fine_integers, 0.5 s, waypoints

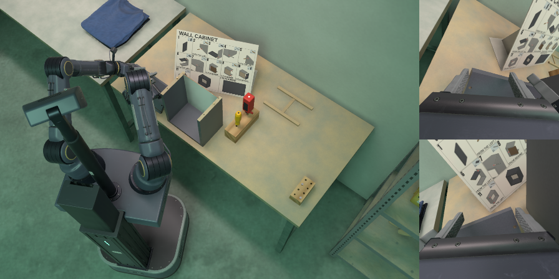R 582 -80 148, 75 -39 -53, -60 -74 -30, 105. L 657 65 148, 55 -60 -58, -44 -80 40, 81. Base. Camera -563 -603 1924, 44 12 -89, 18 -98 -4
58194,-8016,14760,24613,-11037,14937,10503,65680,6467,14804,23547,-3661,9575,8131,0,0,0

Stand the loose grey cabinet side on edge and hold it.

53544,-4434,16725,22414,-9856,18651,10357,60402,8467,16450,20833,-3932,12222,7984,14,-23,-1
